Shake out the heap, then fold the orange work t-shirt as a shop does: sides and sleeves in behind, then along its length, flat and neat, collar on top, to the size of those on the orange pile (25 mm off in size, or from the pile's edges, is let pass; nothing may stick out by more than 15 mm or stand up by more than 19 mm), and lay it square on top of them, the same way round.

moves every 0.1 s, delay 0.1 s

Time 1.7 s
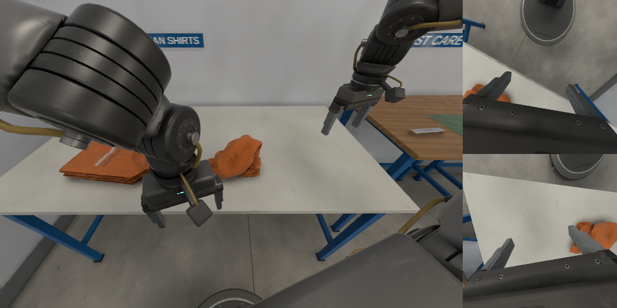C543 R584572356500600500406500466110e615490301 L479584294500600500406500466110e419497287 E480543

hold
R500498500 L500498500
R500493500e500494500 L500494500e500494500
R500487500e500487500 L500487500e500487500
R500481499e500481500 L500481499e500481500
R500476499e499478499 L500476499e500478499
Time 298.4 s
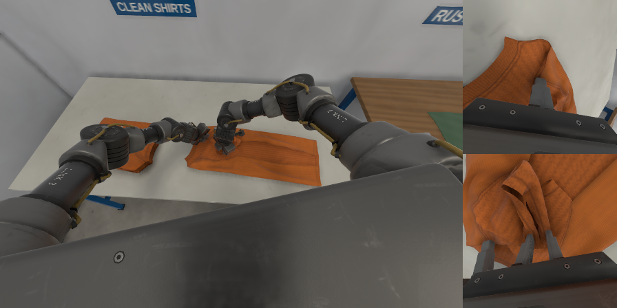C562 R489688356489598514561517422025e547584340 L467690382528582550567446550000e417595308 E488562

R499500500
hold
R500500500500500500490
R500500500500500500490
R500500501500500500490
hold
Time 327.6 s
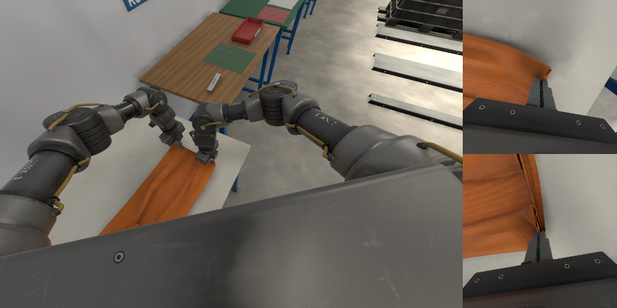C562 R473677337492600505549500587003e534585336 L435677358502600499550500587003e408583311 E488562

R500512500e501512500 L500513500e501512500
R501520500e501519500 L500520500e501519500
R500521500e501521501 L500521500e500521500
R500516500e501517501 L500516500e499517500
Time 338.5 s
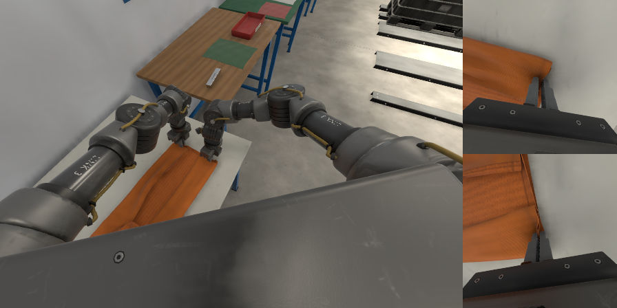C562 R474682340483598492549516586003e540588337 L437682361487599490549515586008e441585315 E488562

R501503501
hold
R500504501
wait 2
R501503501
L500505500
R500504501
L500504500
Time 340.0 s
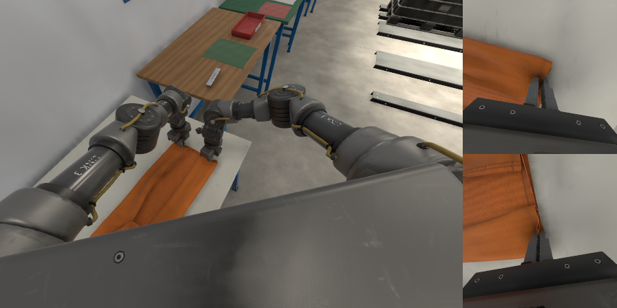C562 R474682340483598492549516586003e540588338 L437682361487599490549515586008e441585315 E488562

R500498501501500499500 L499500499500500498500
R500494501502500498500 L499495500501500497495
R500489500503500498500 L500490500503500497500
R500485499504500497500 L499485500504500496500
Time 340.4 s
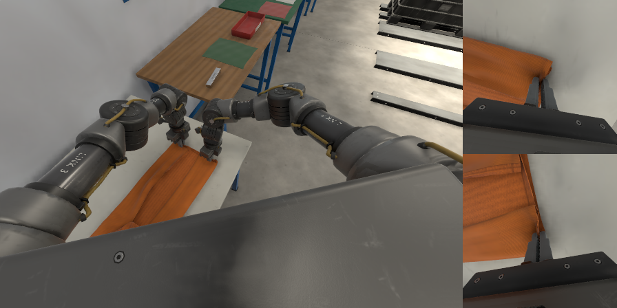C562 R474679340484599494550513586003e540586337 L437680360490599491550513586004e429581315 E488562

R500483499505500497500 L499482499503500496500
R499482499505500497500 L500481500503499495500
R500483499504500497500 L500482500503499495500
R501484500504499497500 L500484500503500496500
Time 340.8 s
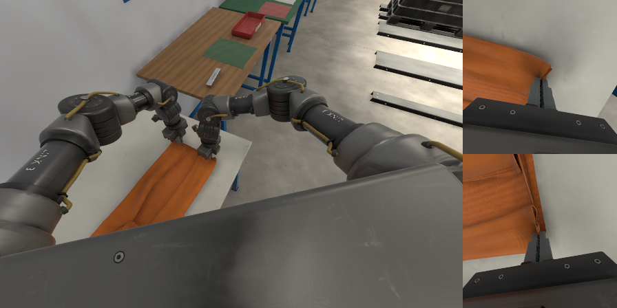C562 R474672340488599501550505586003e538582339 L436672361496600496550505587003e414576315 E488562

R500487500503499498500 L499487499503500497500
R500490500503500498500 L500490499502500497500
R501493500 L500492500
R500496499 L501496500500500499500
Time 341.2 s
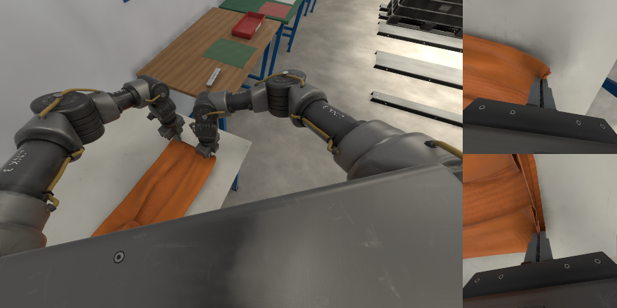C562 R474668340491599505550500587003e537579340 L437668360500600499550501587003e408574314 E488562

L500499500
hold
hold
hold
hold
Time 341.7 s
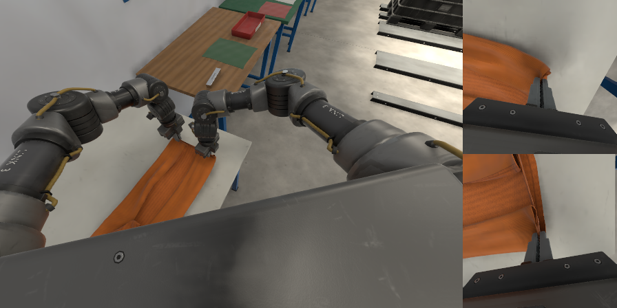C562 R474667339491599505550500587003e537578340 L436667360500600499550501587003e408574314 E488562

R501500499
hold
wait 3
R500497500 L500497500501500500500
R500493499 L500493500501500499500
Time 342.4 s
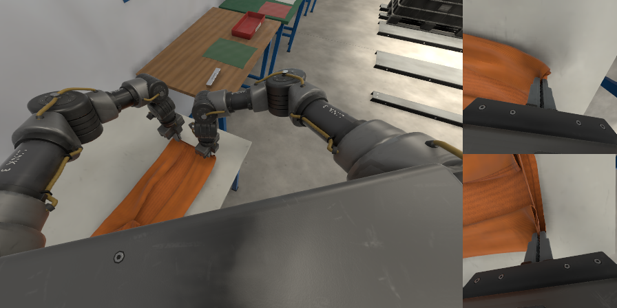C562 R474667339491599505550500587003e537578340 L436667360500600499550501587003e407573314 E488562

R500488499501500499500e497487503 L499488499501500499500e491490500
R499484499e495479505 L499484499501500499500
R499479499e494473506 L499480499502500499500
R499477498501500499500e495472505 L499477498
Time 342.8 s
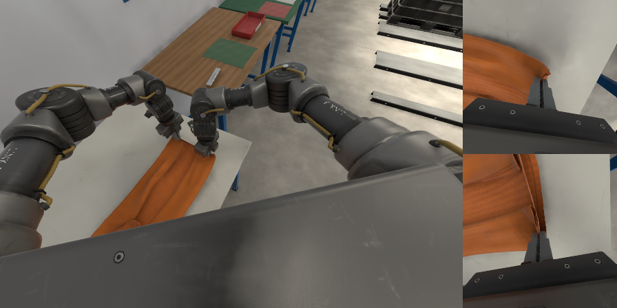C562 R474662339492599506550499587003e536571342 L436662360501600501550498587003e403569313 E488562

R499476499e496474504 L500476498501500498500
R500477498501500499500e496475503 L500476499502500498500e487484498
R500477498e496473503 L499477499e489480499
R499477498501500500500e495476502 L499477499502500499500e490480499
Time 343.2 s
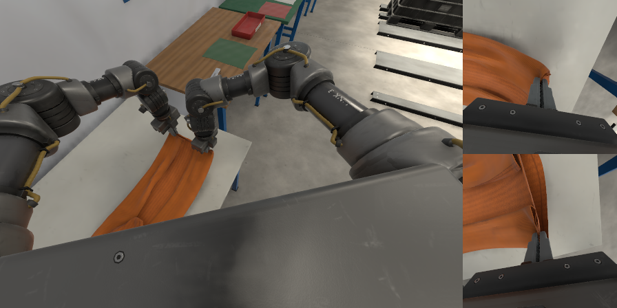C562 R474652338493599507550498587003e534560343 L436653359503600504550495587003e398562313 E488562

R499477499501500499500e496479501 L499477498e490478497
R499476499e497476501 L499476498501500498500e490477497
R500476498501500499500e496472500 L499476499502500498500e490477497
R500477498e496474500 L500477499e491479497
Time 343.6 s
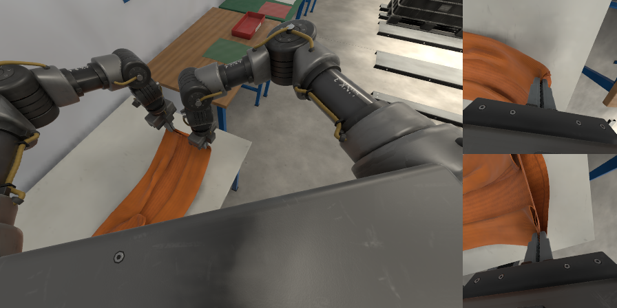C562 R473643338493599508550496587003e533550343 L435643359505600506550492586003e394553312 E488562

R499479498e498479499 L499479498502500499500e492479498
R499482499501500500500e498480498 L499482498501500499500e495483498
R499485500e497480498 L500485500
R501492499e498484498 L500491499
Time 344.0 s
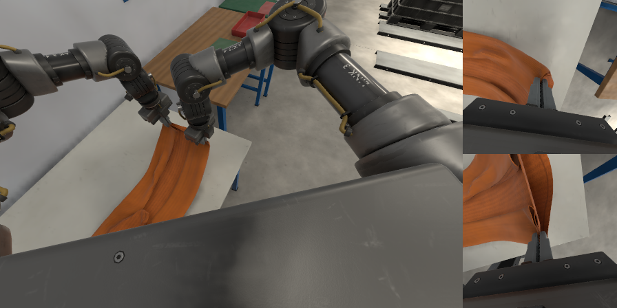C562 R473634337493599510550495587003e532542343 L435634359507599508550490586003e391546311 E488562

R501494500500500499500e499491499 L500494500
Re498498499 L500498500501500500500
hold
hold
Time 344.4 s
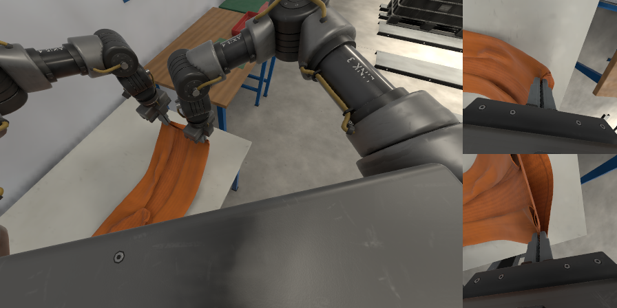C562 R473633337494599510550494587003e531539343 L435633358507599509550489586003e391545310 E488562

hold
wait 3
R502495503 L502495503501500499500
R504489506 L504489506502500498500
R506482510501500500500 L506481510504500498500
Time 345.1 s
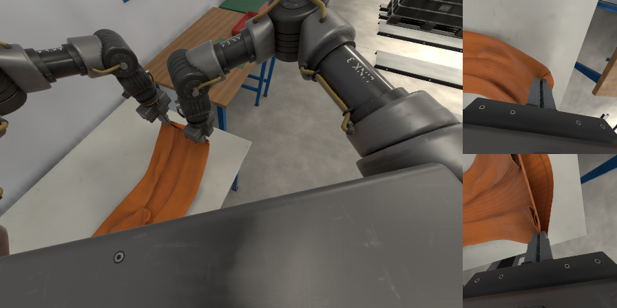C562 R473631338494599510550494587003e532538343 L436632359508599509550488586003e391544310 E488562

R508477511 L507477511505500498500
R507473511502500499500e507469497 L507473511506500497500
R506472510e504465494 L506471511506500496500
R504472508 L504472508507500495500
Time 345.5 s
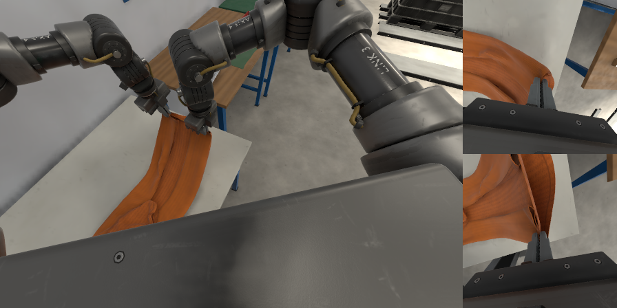C562 R476622342494599512549492587003e535527342 L438622364511598517549480585003e389539309 E488562

R503474505501500499500 L503475506507500496500
R502477503502500499500 L502477504507499496500
R501480501 L503479502506499496500
R499482497499501500500 L499481498505500497500
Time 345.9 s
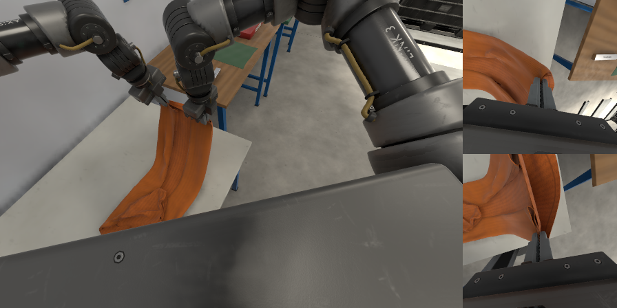C562 R477612344495599514549490586003e537520340 L439612366517595526547469583003e384536306 E488562

R495483491497500501500 L496484493503501498500
R490486483496500502500 L490486484502500498500
R487489477495500503500 L487489476
R485492474494500503500 L485492473501500499500
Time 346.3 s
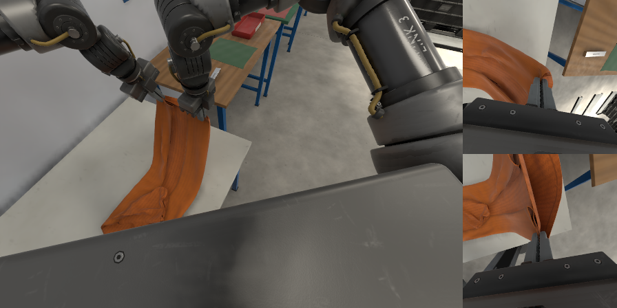C562 R474605339493599509550495587003e536517339 L437605362519593530546464581003e377534300 E488562

R485496474494500503500 L486496474502500499500
R486500476495500503500 L486500476502500499500
R487502477495500503500 L487503477502500499500e479500479
R488504479495500503500 L488504479e481502481
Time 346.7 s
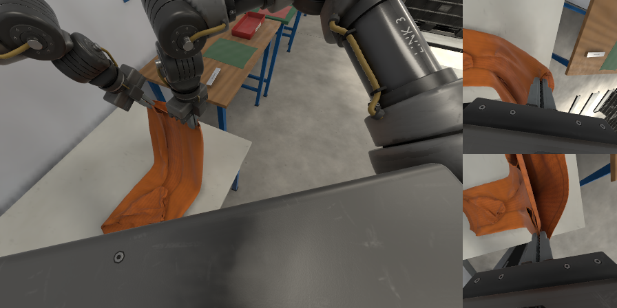C562 R469604329489599502550504587003e534519339 L431604351521592532545462580003e368534291 E488562

R490505481496500502500 L490504482502500499500e484505483
R492505486497500502500 L493505486e486507486
R495504490 L495505490501500499500e491505490
R498502495499500501500 L497502495
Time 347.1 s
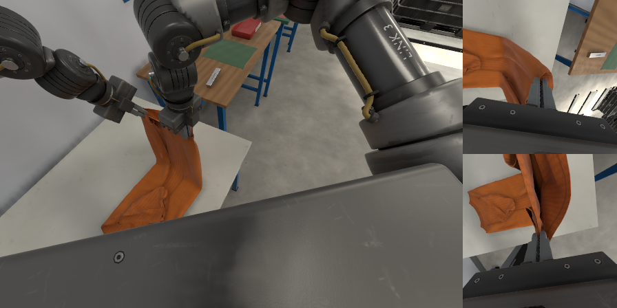C562 R465606323486599497550510586003e531521339 L427606345522591535545459579003e362536286 E488562

hold
hold
L501500500
hold
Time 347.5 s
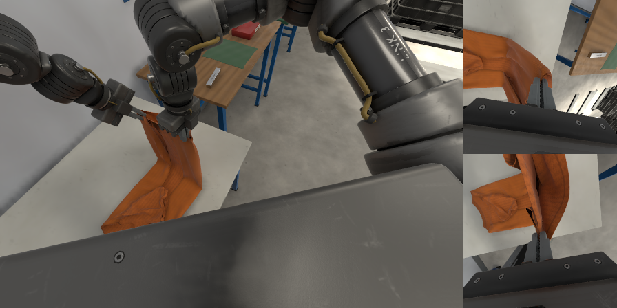C562 R464607322486599497550510586003e531522339 L426606344522591535545459579003e362537285 E488562

hold
hold
hold
R498500496499500501500 L498499497
R496500492498500501500 L496500493501500500500
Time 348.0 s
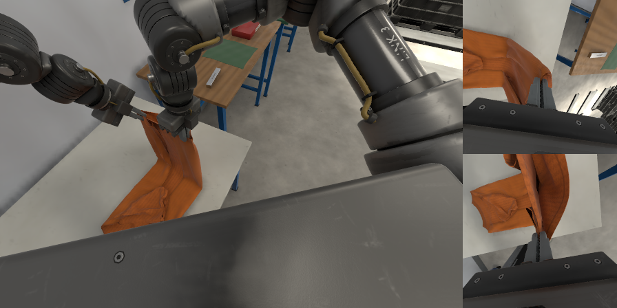C562 R464606321485599496550511586003e531522339 L426606343522591535545459580003e361537285 E488562

R493500487497500502500 L493500487502500499500
R490500483496500502500 L491501482
R487502479495500502500 L488502479502501499500
R486503477495500503500 L487503477502501499500
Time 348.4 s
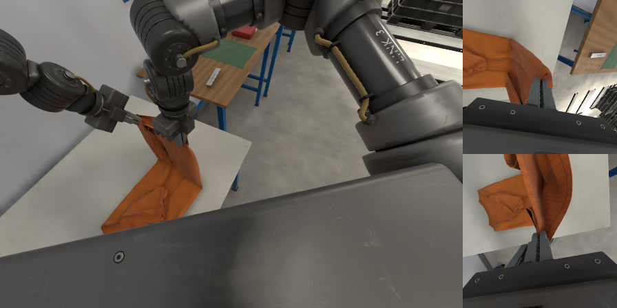C562 R460607315483598491549516585003e529524339 L423607337523590537545457578003e356538278 E488562

R487504477494500504500 L487504477502500498500
R487504477494500504500 L487504477502500498500
R487504477494500503500 L487505477502500499500
R487504478494500503500 L487505478502500499500
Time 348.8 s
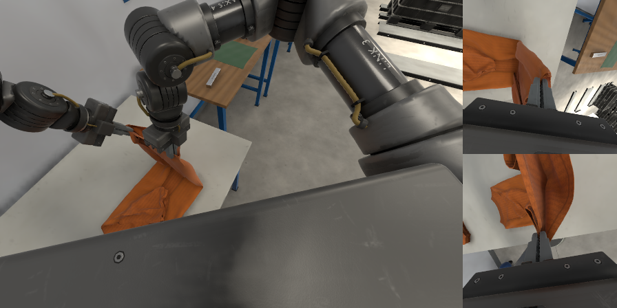C562 R455609306478596484548525584003e525529338 L417609327525588539544453577003e350541266 E488562

R488507478494500503500 L487507478502500499500
R488509478494500504500 L488509479502500499500
R488511478494500504500e493514499 L489511479502500499500
R488511479495500503500e491515498 L489512479502501499500
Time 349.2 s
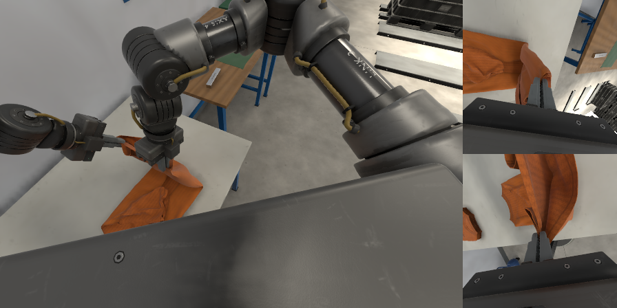C562 R449612297474594476547534581003e523535338 L412612319526587542543451576003e345545254 E488562

R489513479495500503500e491519498 L488513479502500499500
R489514479494500504500e494522499 L488514479502500499500
R490515482494500504500 L489514482502500499500
R492514485495500503500 L492513485
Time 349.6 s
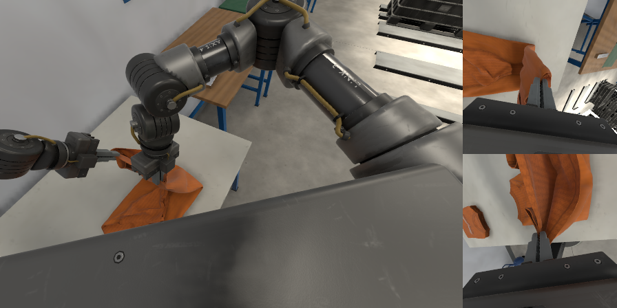C562 R445618288470590469545542579003e519543338 L407618310527586544543448574003e342549241 E488562

R494510489497500502500 L494510489501500499500
R496507492498500501500 L496508492
R498504496 L497504495
hold
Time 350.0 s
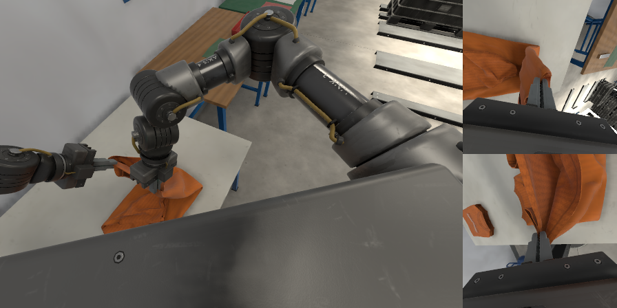C562 R443622285469589466545545577003e518547337 L405622307528585545543447574003e341551235 E488562

hold
hold
hold
hold
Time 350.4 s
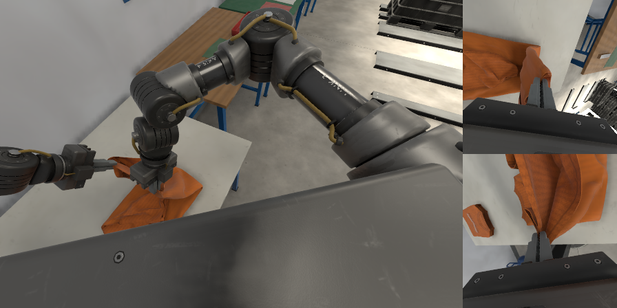C562 R443622285469589466545545577003e518547337 L405622307528585545543447574003e341551234 E488562

R501499500
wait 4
L501500500
L501500501
R501500501 B500500502
L501499502 B500500503
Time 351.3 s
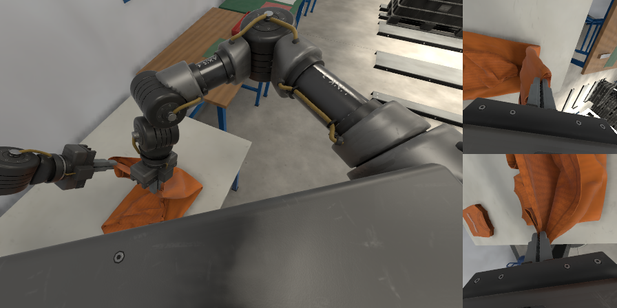C562 R443621285469589466545545577003e518547337 L405622307528585545543447574003e341551235 E488562

R501500501 B499500505
R501500501 L502500502501501500500 B499500505
R502499502500501501500 L502500502 B499500507
R502499502 L503500504500501500500 B499500507
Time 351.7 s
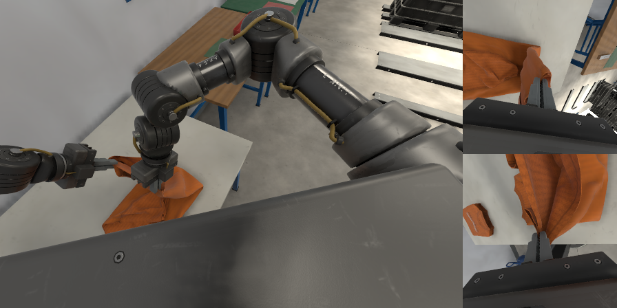C562 R443622286469589466545545577003e519547338 L406622308528585545543447573003e341551235 E488562

R503500503499502500500 L504499505500501500500 B499500509
R503500504 L505499506500501500500 B499500509
R503500505500502500500 L505500507500502500500 B499500511
R504500505 L505500508 B499500511
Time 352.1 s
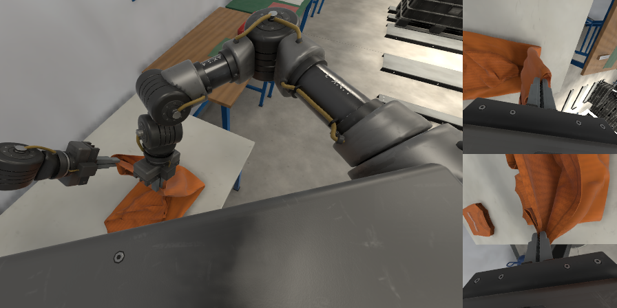C562 R444621287468588466546546576003e520548338 L407622310529585544544447572003e342551239 E488562

R505500505500502500500 L505500508500502500500 B499500513
R505499506500502500500 L506499508500502500500 B499500513
R505499506500502500500 L508499509500503500500 B498500515
R506500507500503500500 L508500510501503500500 B498500515
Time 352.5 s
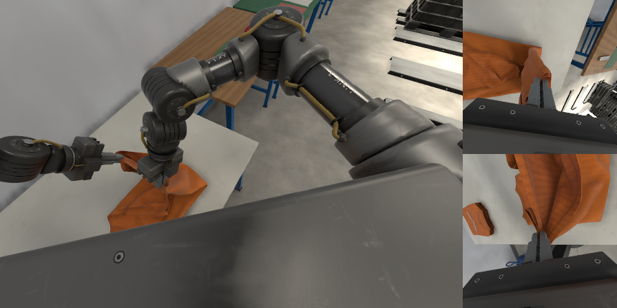C562 R446621290467589468549545575003e523547340 L409622313530585543547447571003e343551244 E488562

R507500507499503500500 L509500511501503500500 B498500517
R507500507500503500500 L509500511 B498500517
R507500508500503500500 L510499513500503500500e503495518 B498500518
R508500509500503500500 L511499513500504500500e505495519 B498500518
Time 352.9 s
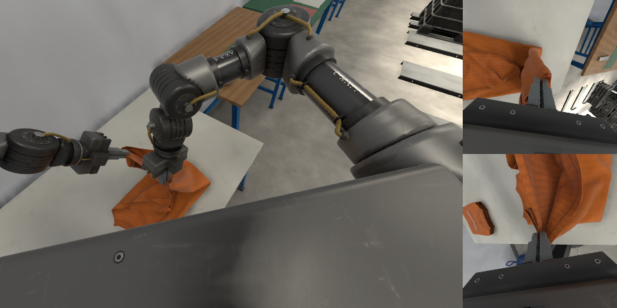C562 R449622292466589469552545573003e526548341 L413622318532585542549447569003e344551250 E488562

R509499509500503500500 L512499513500504500500e506500519 B498500520
R509499508500504500500 L513500513500503500500e505501519 B498500521
R509500508500504500500 L513500513500503499500 B497500522
R509500509499504501500 L513499514500504500500 B497500522
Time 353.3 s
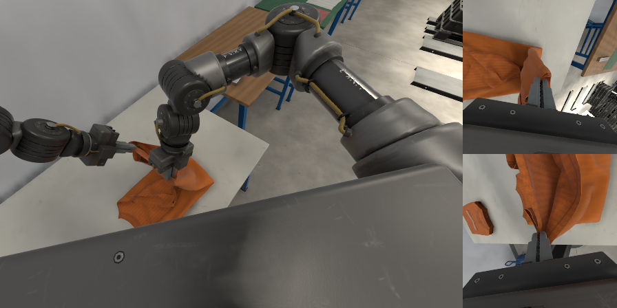C562 R452621296464589471556545570003e531547343 L418621323534585540553447567003e346550258 E488562

R510500510500504501500 L514500514500504500500 B497500522
R512500509500504500500 L516500515501504500500 B498500522
R512500510500504500500 L516500515501504500500 B497500523
R512499510499504500500 L516499515500505500500 B497500524
